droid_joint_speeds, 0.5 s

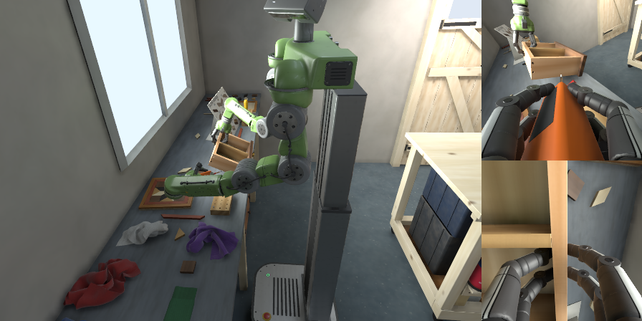R joints 47 -18 67 53 50 -103 -16, 458 -493 958, 41 1 -91, 91 3 41, 7, tips 19 -12 146, 18 11 146, -18 11 146, -18 -12 145. L joints -8 -10 67 23 105 -116 6, 429 -87 993, -29 -88 -38, -86 41 -30, 15, tips 21 14 144, 18 -17 145, -18 -19 145, -18 19 145. Torso joints 822. Base. Camera 120 989 1729, 12 -85 -51, -99 -11 -5

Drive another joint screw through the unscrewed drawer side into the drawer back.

[0.00, 0.00, 0.00, 0.00, 0.00, 0.00, 0.00, 1.00, 0.000, 0.000, 0.000, 0.000, 0.000, 0.000, 0.000, 0.000, 0.000, 0.000, 0.000, 0.000, 0.06, 0.25, -0.59, -0.25, 0.49, 0.39, -0.26, 0.99, 0.000, 0.000, 0.000, 0.000, 0.000, 0.000, 0.000, 0.000, 0.000, 0.000, 0.000, 0.000, 0.000, 0.000, 0.000, 0.000]
